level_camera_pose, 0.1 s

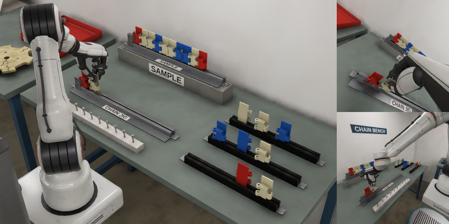R -316 986 1584, 7 100 5, 68 -8 73, 0, tips 21 54 176, 34 74 178, 9 76 177, -14 60 80, -31 59 73. Base. Camera 1097, -1 60 80, 100 2 0
R421747646507600505568492573000t500500500i500500500m500500500r500500500l500500500 B500500500

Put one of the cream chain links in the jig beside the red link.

R421748646507600505568492572000t501511497i499494498m500495498l501500500
